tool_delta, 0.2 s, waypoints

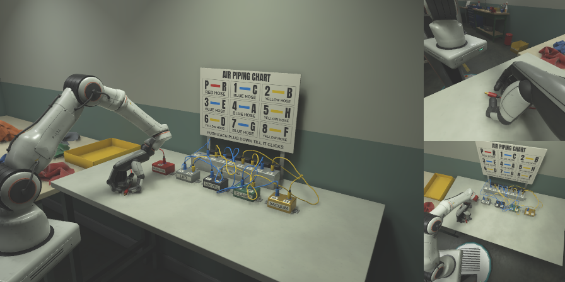R -346 598 1158, 3 87 -49, -100 1 -4, 9, tips 25 45 155, 25 89 156, 9 61 105, -14 57 94, -31 55 84. Base. Camera 596, 0 30 95, 100 -1 0

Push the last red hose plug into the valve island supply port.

R498500503500500500499t500502500i500500500m500500500r500500500l500500500 B500500500
